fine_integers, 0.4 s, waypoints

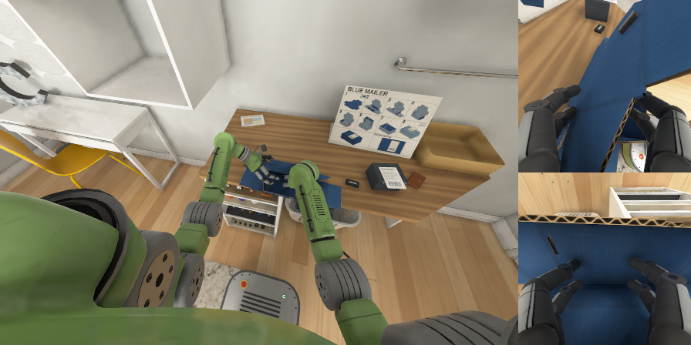R 564 -76 25, 41 1 -91, -2 100 1, 68, tips 18 -42 146, 18 43 146, -18 43 147, -18 -43 147. L 561 34 91, 5 -78 -62, -97 -19 15, 69, tips 18 43 147, 18 -43 147, -18 -51 146, -18 42 147. Base. Camera 101 -31 722, 57 17 -80, 24 -97 -3
56373,-7623,2478,-216,27162,139,6845,1818,-4195,14621,1842,4250,14581,-1842,4291,14671,-1842,-4296,14683,56146,3432,9095,18705,-14305,7567,6922,1823,4267,14693,1842,-4255,14664,-1842,-5109,14614,-1842,4249,14653,0,0,0

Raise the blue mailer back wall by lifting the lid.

56093,-7567,827,-248,27214,-23,8215,1904,-4285,14726,1842,5518,14674,-1842,4324,14672,-1842,-4330,14684,59305,3339,9574,18838,-14098,7597,6972,1824,4201,14640,1842,-4296,14665,-1842,-2917,14499,-1842,4234,14653,-11,8,-1
